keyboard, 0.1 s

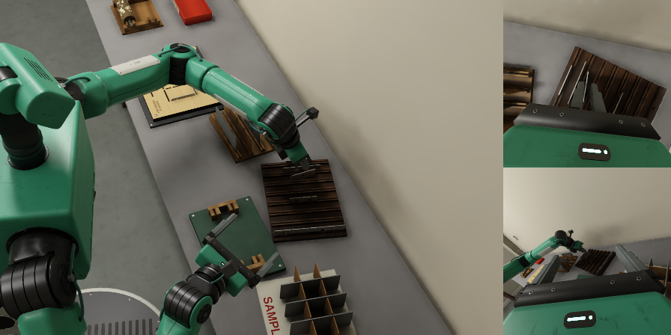R 12 1108 788, 59 10 80, 74 33 -58, 110. L 157 1322 1199, 40 90 16, 36 0 -93, 13. Base. Camera 1399, 1 75 67, 100 -1 0

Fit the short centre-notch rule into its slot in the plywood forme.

L> f8 w1
